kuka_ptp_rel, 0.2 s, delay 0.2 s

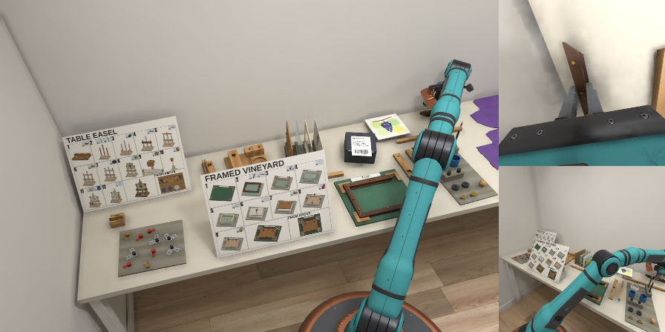R joints 39 40 58 7 74 -130, 859 -608 809, 18 0 -98, -98 1 -18, 17. Base. Camera -475 451 2008, 70 -10 -70, -20 -98 -6

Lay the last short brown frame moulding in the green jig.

PTP_REL {A1 -1.05, A2 -6.05, A3 8.86, A4 -1.71, A5 -3.00, A6 12.44}
GRIP(0.0)
